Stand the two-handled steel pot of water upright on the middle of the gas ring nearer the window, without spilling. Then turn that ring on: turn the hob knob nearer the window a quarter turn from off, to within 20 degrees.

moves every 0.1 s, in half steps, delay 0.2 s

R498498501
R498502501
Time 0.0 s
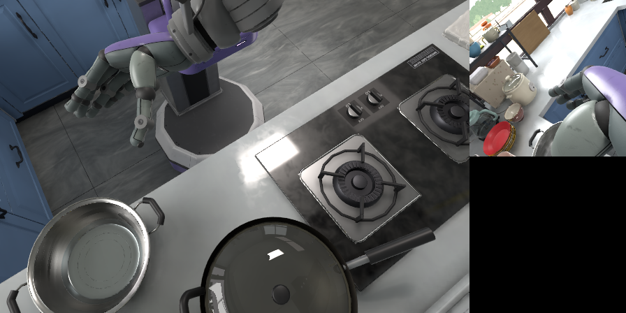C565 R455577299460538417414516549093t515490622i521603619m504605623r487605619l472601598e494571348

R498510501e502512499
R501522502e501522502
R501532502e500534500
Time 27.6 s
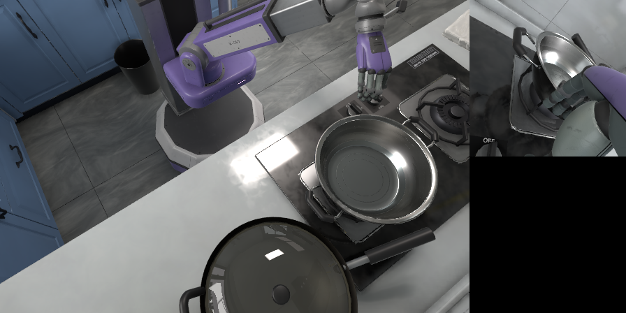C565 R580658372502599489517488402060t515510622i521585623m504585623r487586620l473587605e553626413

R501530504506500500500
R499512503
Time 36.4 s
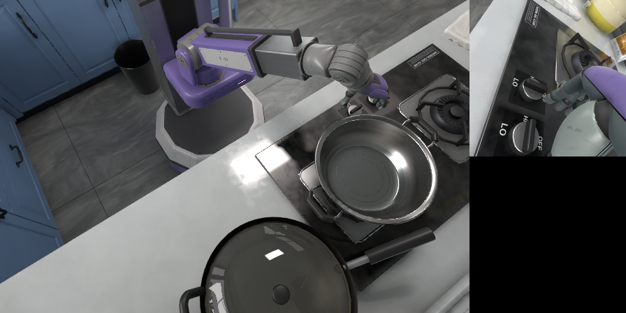C565 R582674374501600500596500527075t515502622i521592622m504592622r487593620l472593603e540636378

hold
hold
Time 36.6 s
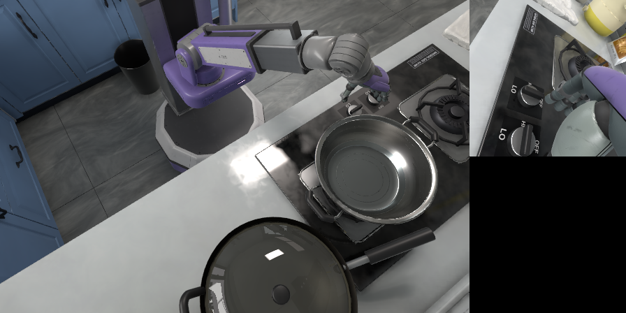C565 R581669375501600500596500527075t515502622i521592622m504592622r487593620l472593603e539632379

hold
hold
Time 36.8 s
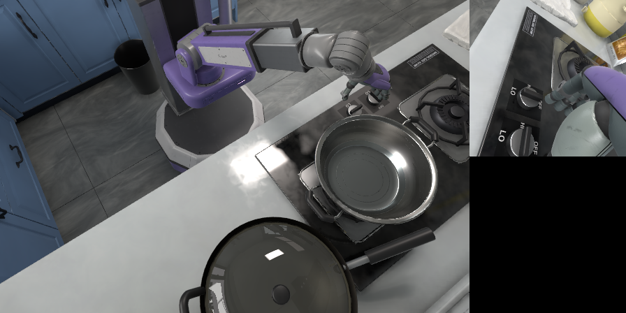C565 R581669376500600500596500527075t515502622i521592622m504592622r487593620l472593603e539632379

hold
hold
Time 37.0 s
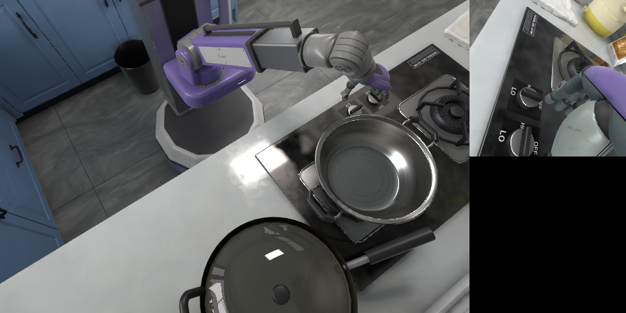C565 R581669376500600500596500527075t515502622i521592622m504592622r487593620l472593603e539632379

hold
hold
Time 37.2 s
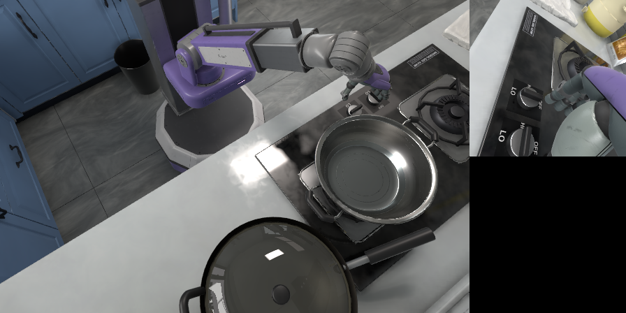C565 R581669376500600500596500527075t515502622i521592622m504592622r487593620l472593603e539632379

hold
hold
